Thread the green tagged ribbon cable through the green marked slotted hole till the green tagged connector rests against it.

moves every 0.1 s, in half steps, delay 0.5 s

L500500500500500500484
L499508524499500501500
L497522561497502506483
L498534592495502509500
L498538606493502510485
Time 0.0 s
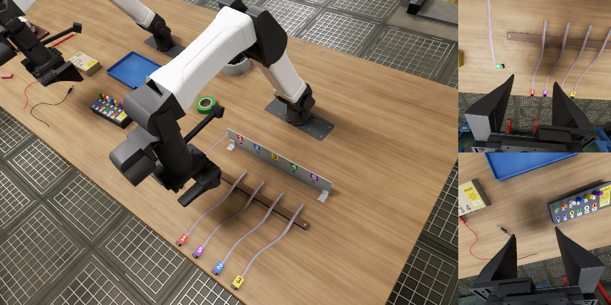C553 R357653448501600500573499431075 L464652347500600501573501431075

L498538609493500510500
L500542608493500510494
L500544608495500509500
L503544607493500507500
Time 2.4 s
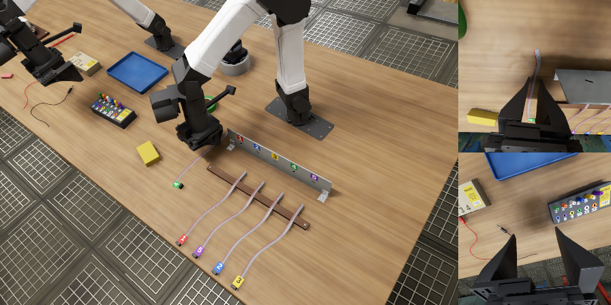C553 R357653448501600500573499431075 L464679391493600494570501429019

hold
hold
L497498486500492497500
L482480475501484499500
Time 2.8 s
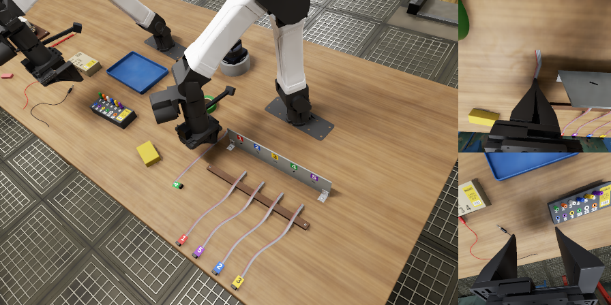C553 R357653448501600500573499431075 L463680392491600495570503429000

L472474460501474499500
L463476449500468500500
L466484443500472500500
L472490440
L483492437501498499500
L496494438503512500500
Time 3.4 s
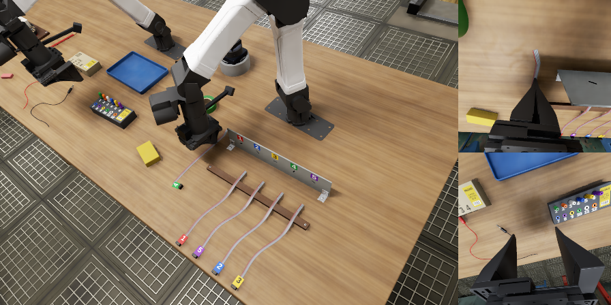C553 R357653448501600500573499431075 L463679391493600496572503431000

L513498443501524501500
L523502453500532503500
L527504460499534501500
L526508467499532501500
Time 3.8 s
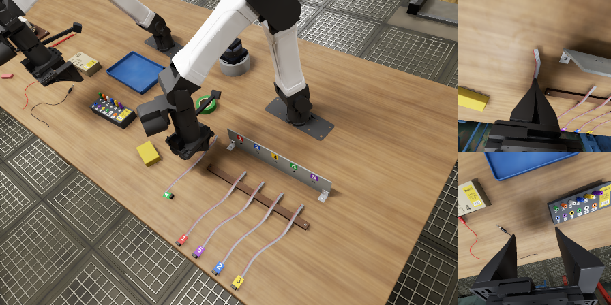C553 R357653448501600500573499431075 L457675381493600495582503443000

L523508475500524503500
L519506485501516501500
hold
hold
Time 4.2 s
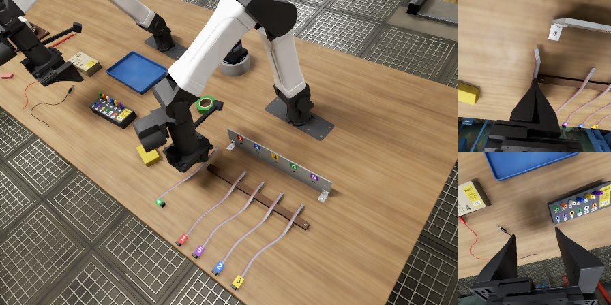C553 R357653448501600500573499431075 L459675373492600496575503434000

hold
hold
hold
L504512498500508500500
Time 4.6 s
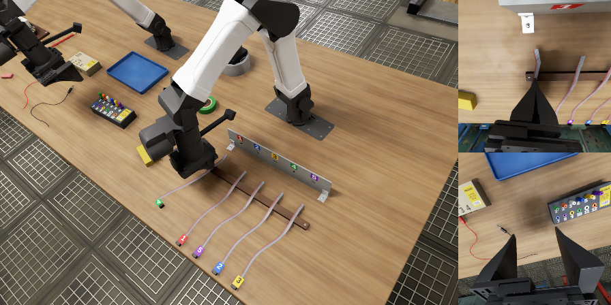C553 R357653448501600500573499431075 L462676368491600497564504423000

L506520497501514499522
L506520497501514499500
hold
hold
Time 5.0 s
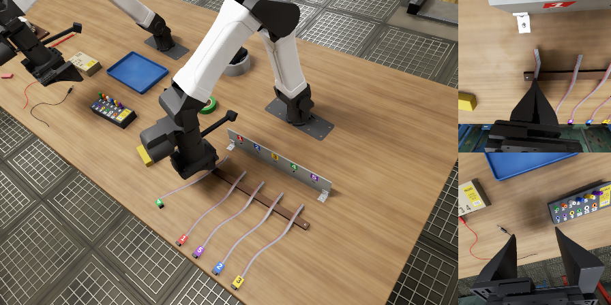C553 R357653448501600500573499431075 L463676368491600497563503422000

L506508503503500497500
L513494504501494499500
L520480505500484497500
L527478512500476497500
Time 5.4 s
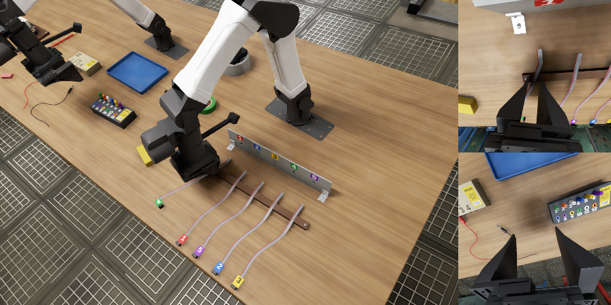C553 R357653448501600500573499431075 L463678367491600497558503419022

L530480515499470499500
L527490515499468501500
L524496512499470501500
L519498509499476501500
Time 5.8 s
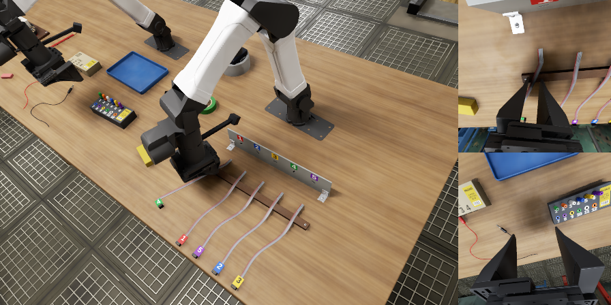C553 R357653448501600500573499431075 L463678367491600497558503419022

L514498505499484501500
hold
L506500500
L503500497497496500500
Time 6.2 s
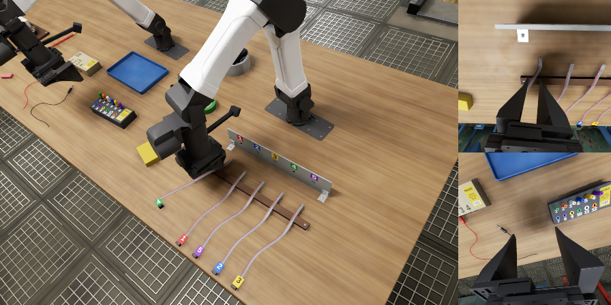C553 R357653448501600500573499431075 L467675370492600496571503430022

hold
hold
L507518501501492499497
L513534504503488497496
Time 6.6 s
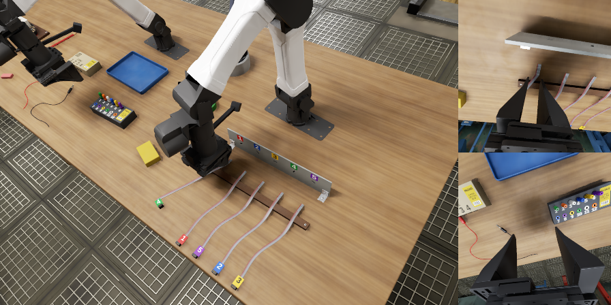C553 R357653448501600500573499431075 L469675371493600496576503435022

L514542505504490496500
L510538504
L506526503
hold
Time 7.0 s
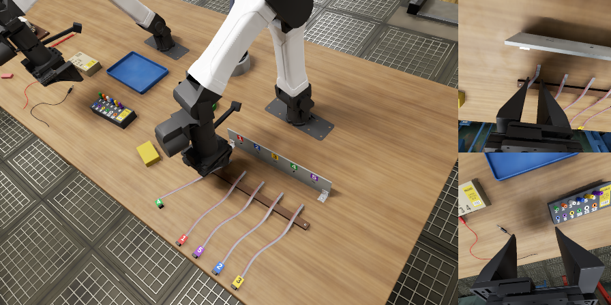C553 R357653448501600500573499431075 L470675371493600495577502436022

L504516501501498499482
hold
hold
hold
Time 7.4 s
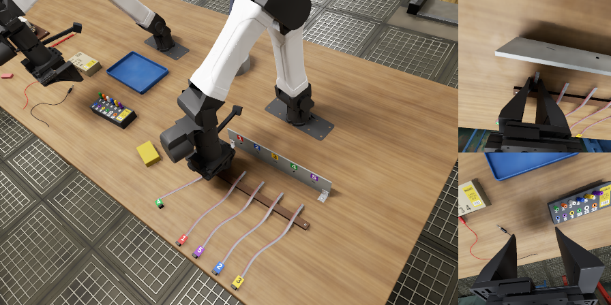C553 R357653448501600500573499431075 L471680372494600496579502439018

hold
hold
L499478501497500500500
L493438504496502502500
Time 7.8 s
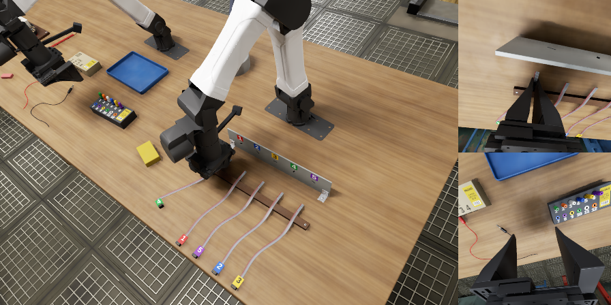C553 R357653448501600500573499431075 L471680371494600496579503439006

L492400503493500504500
L483374500489502512500
L486366500486504514500
L492368506485508513500
L500370514483514515500
L508372521479518516500
L518374528478520520500
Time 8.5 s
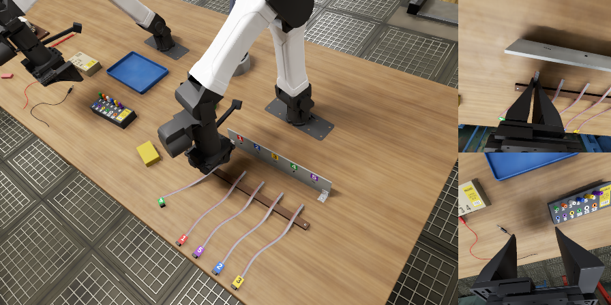C553 R357653448501600500573499431075 L471670373494600495579502438006

L529380533476520522500
L539400537475522523500
L550420540474522522500
L562450537473516513500
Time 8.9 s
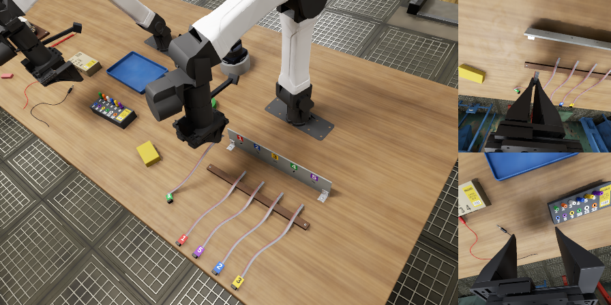C553 R357653448501600500573499431075 L469649374486598488575503434006

L570486528473508505500
L565538510477498489500
L556576487480490475500
L542592465482482466500
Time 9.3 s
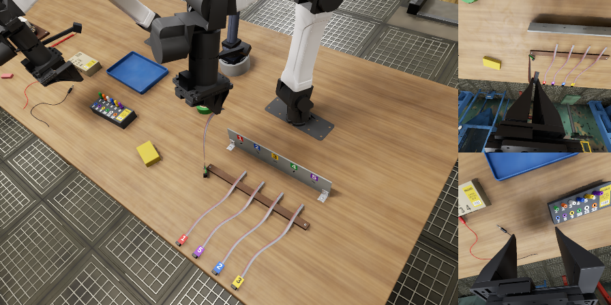C553 R357653448501600500573499431075 L473632378473594479568503426006

L534586453482478464500
L529570450484476465500
L527558451485476464500
L526548450485476464500
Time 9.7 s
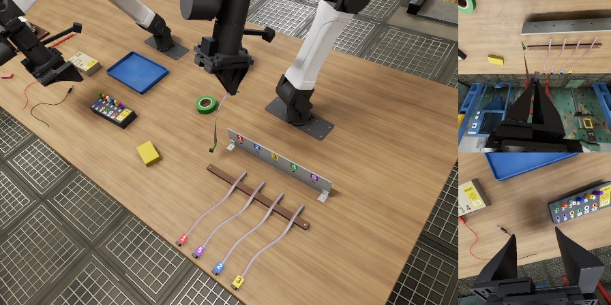C553 R357653448501600500573499431075 L484629383468588465563493423006

L526542447486476462500
L526538447486476462500
L527536446486476462500
L530538448485478461500
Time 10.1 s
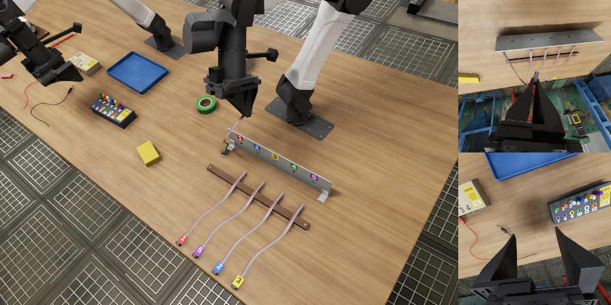C553 R357653448501600500573499431075 L489642377489589455568474431006

L533540451485478461500
L536542454486478459500
L540544455486480459500
L541544457488480461500
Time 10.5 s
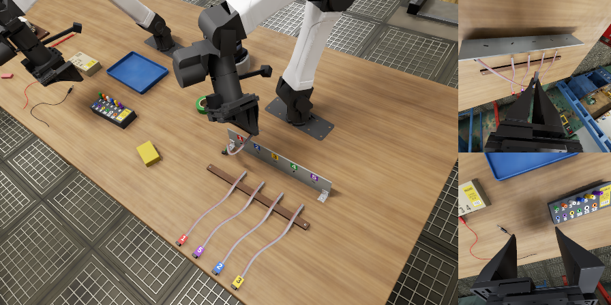C553 R357653448501600500573499431075 L493649368514584448568454443006

L543546458488482461500
L541546457488482461500
L540544458488484464500
L529534470489488473500
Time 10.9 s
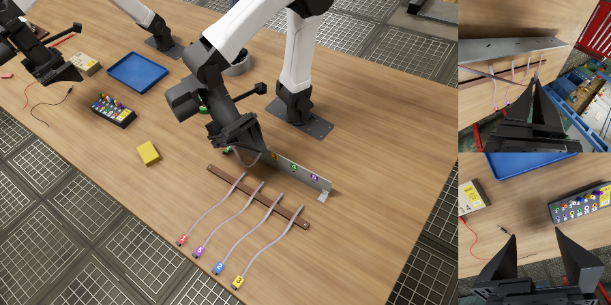C553 R357653448501600500573499431075 L498655360539574445562435456006

hold
hold
hold
hold
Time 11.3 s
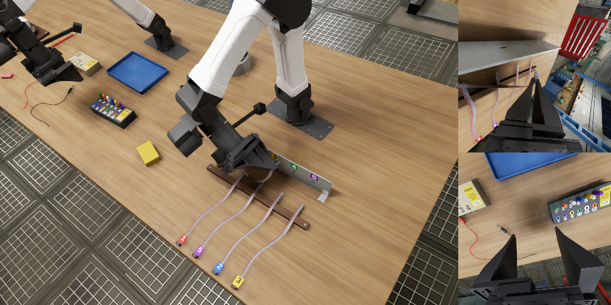C553 R357653448501600500573499431075 L505663351562557446548418468006

L507522501503496500500
L514542508506496500500
L517554514508494500500
L517550514
